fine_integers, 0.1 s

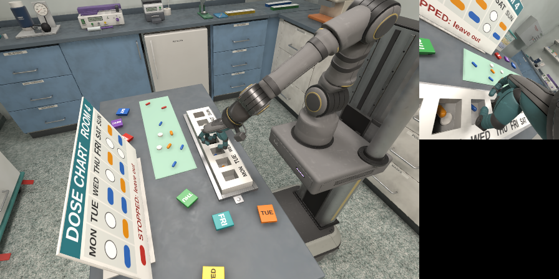R 448 3 46, 0 0 -100, 76 -65 1, 16, tips 14 18 90, 14 58 91, 6 37 57. Base. Camera 607 486 536, -22 -71 -67, -95 31 -2
44765,330,4642,28451,13208,31,1627,1392,1849,9011,1421,5772,9095,579,3700,5711,0,0,0

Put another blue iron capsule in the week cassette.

47585,-2011,7174,28297,13526,46,1684,1361,1875,9013,1387,6010,9158,479,3647,6156,0,1,1
